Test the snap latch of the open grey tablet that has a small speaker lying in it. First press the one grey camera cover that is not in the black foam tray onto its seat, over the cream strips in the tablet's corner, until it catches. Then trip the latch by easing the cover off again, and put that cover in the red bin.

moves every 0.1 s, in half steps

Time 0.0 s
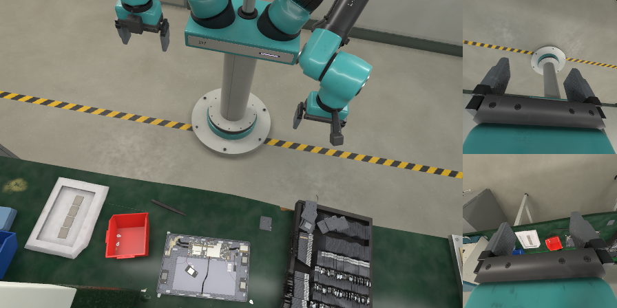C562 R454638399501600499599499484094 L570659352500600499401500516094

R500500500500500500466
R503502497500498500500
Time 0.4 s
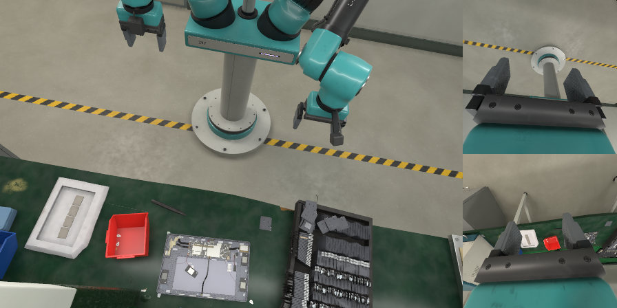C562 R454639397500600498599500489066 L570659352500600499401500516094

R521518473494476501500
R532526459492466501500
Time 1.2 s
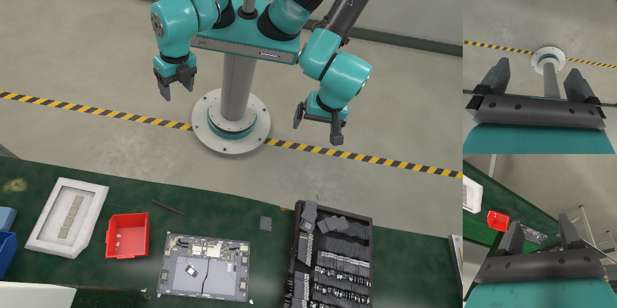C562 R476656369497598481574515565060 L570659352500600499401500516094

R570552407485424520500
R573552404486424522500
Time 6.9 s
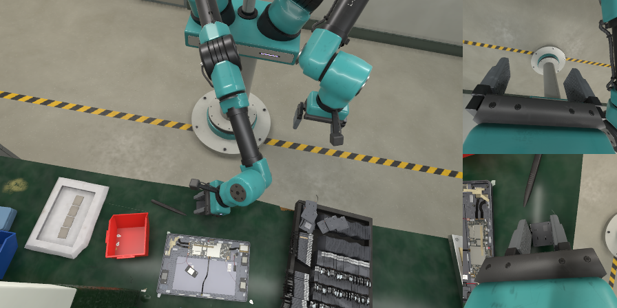C562 R490715310436577496493500600035 L570659352500600499401500516094

R500504500500500500500
R500502500
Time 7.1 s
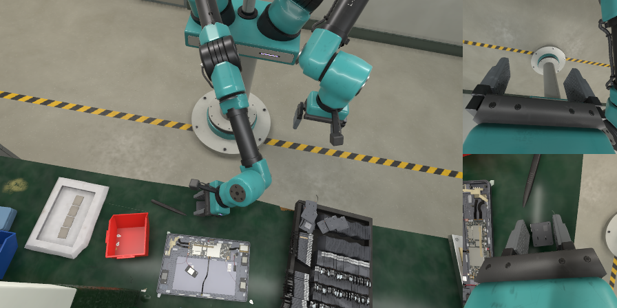C562 R490716310436577496493500600047 L570659352500600499401500516094

hold
R500500500500500500507
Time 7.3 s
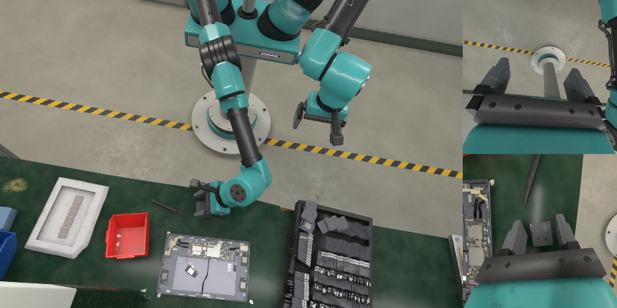C562 R490716310436577496493500600051 L570659352500600499401500516094

R500500500500498500500
R499500498501492497500
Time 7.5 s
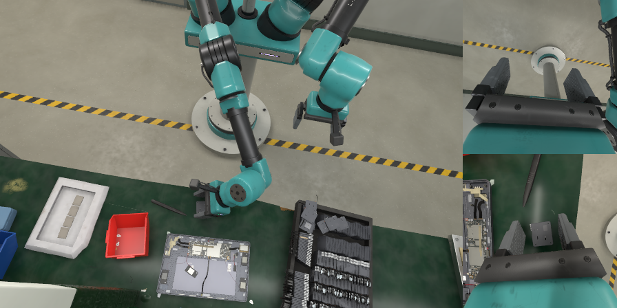C562 R490716310436577495493500600058 L570659352500600499401500516094

R498498495505474491500
R499496492507456486500
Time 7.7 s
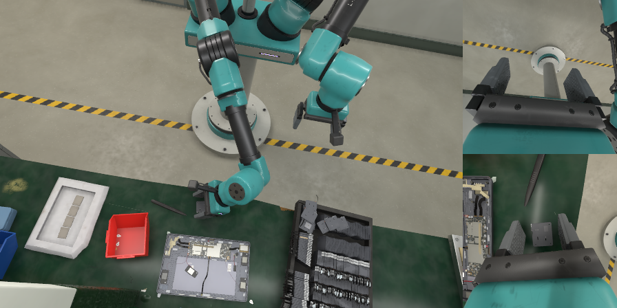C562 R490716309439578491484499599058 L570659352500600499401500516094

R501496493506440484500
R505494491504426485500
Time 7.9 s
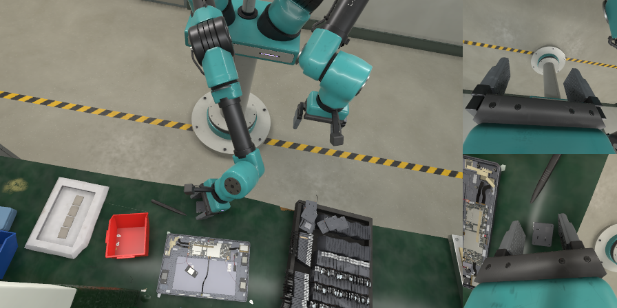C562 R490715308446582480463498593058 L570659352500600499401500516094

R504492489503418488500
R505492491500416491500
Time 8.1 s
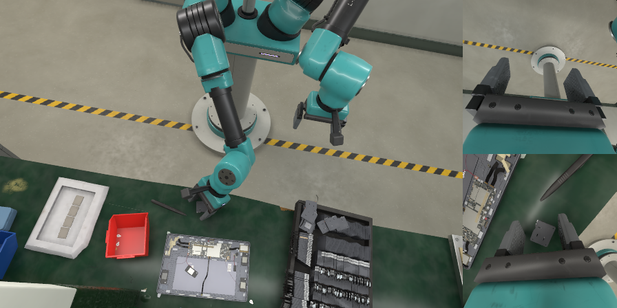C562 R491715307458584466437499577058 L570659352500600499401500516094

R507492492493414494500
R508494494488420499500
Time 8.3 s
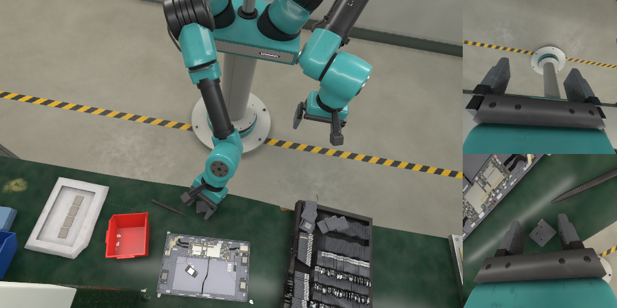C562 R491714306472584453415502553058 L570659352500600499401500516094

R510498498487428501500
R510500498486440502500
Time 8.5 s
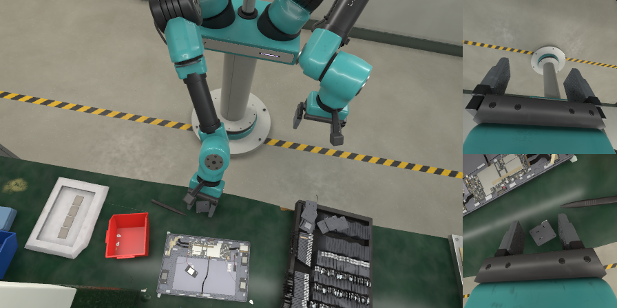C562 R492713306486581443404502527058 L570659352500600499401500516094

R508502499486450502500
R504502500486458504500
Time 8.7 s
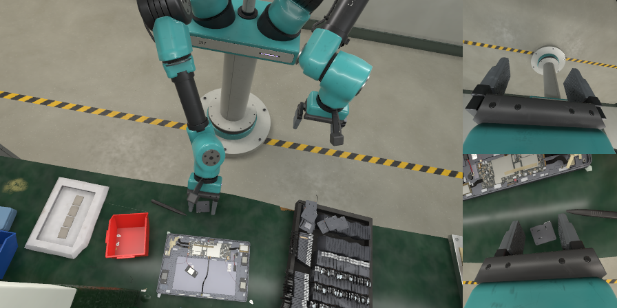C562 R494713306496578437400502508058 L570659352500600499401500516094

R502502499490472502500
R502506499492482501500
